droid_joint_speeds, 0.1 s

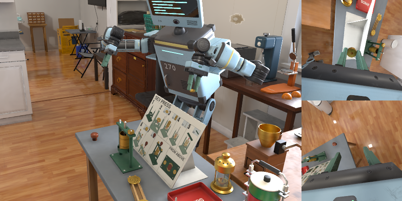R joints 105 53 -58 123 -109 102 93, 497 -248 344, 50 -1 -87, -44 -86 -24, 70. L joints 98 72 -50 124 -102 103 115, 456 381 336, 39 11 -91, 87 -36 33, 27. Torso joints 437. Base. Camera 1539 1134 765, -68 -64 -35, -69 72 2

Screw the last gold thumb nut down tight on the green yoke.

[0.00, 0.01, 0.00, 0.00, 0.00, 0.00, 0.00, 0.37, 0.18, -0.31, 0.01, -0.10, -0.03, 0.25, 0.08, 1.00, 0.000, 0.000, 0.000, 0.00]
